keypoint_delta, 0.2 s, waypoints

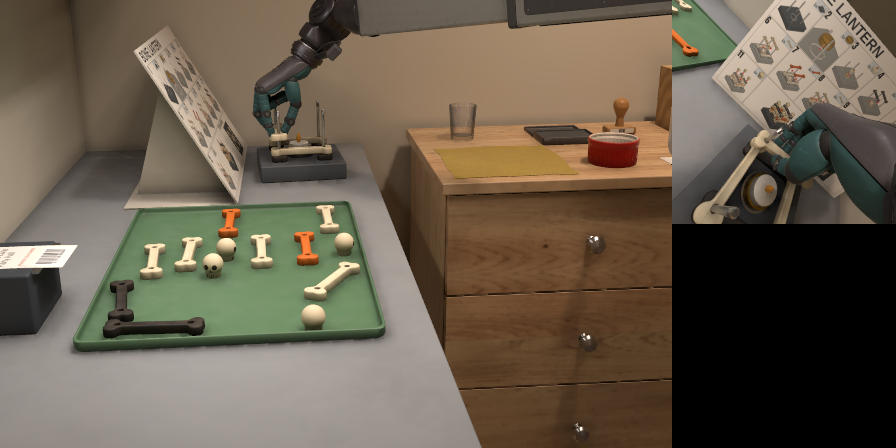R -117 342 1615, -1 100 0, -98 -1 -22, 9, tips 15 36 122, 23 61 123, 6 59 123, -8 28 64, -17 31 56. Base. Camera 431, -1 31 95, 100 2 0

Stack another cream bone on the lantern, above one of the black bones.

R500516500505500501496500499t501499500i500501500m500501500r500500499l500500500 B500500500
